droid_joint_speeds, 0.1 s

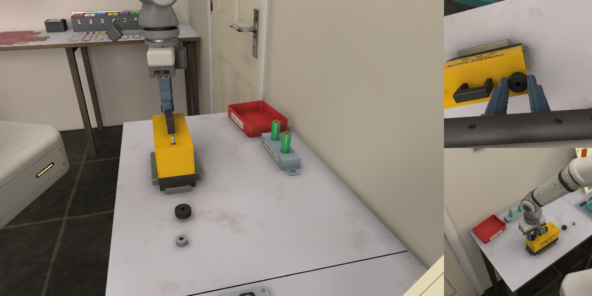R joints -43 18 125 0 38 -154, 361 282 939, 0 0 -100, -29 96 0, 25. Torso joints 493. Base. Camera 605 -312 1182, -18 86 -49, 98 20 -1

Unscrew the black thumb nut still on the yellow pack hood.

[-0.01, -0.05, 0.07, -0.02, -0.12, -0.15, 0.64, 0.000, 0.000, 0.000, 0.00]
